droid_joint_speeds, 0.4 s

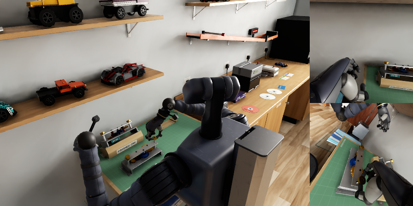R joints 61 47 -58 110 87 -70 -20, 481 -109 95, 0 0 -100, 25 97 0, 10, tips 17 29 106, 18 64 108, 6 45 63, -10 42 56, -22 41 51. L joints 33 22 1 121 33 -101 56, 560 227 192, 26 -55 -79, -91 -42 0, 22, tips 16 -21 106, 17 -72 108, 6 -43 74, -10 -41 66, -21 -39 59. Torso joints 599. Base. Camera -296 554 848, 67 -59 -45, -67 -75 -3

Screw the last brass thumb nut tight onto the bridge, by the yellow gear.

[-0.05, 0.02, 0.00, 0.00, -0.02, 0.05, -0.04, 1.00, 0.000, 0.000, 0.000, 0.000, 0.000, 0.000, 0.000, 0.000, 0.000, 0.000, 0.000, 0.000, 0.000, 0.000, 0.000, 0.00, 0.00, 0.00, 0.00, 0.00, 0.00, 0.00, 0.77, 0.000, 0.000, 0.000, 0.000, 0.000, 0.000, 0.000, 0.000, 0.000, 0.000, 0.000, 0.000, 0.000, 0.000, 0.000, 0.000, 0.000, 0.000, 0.000]
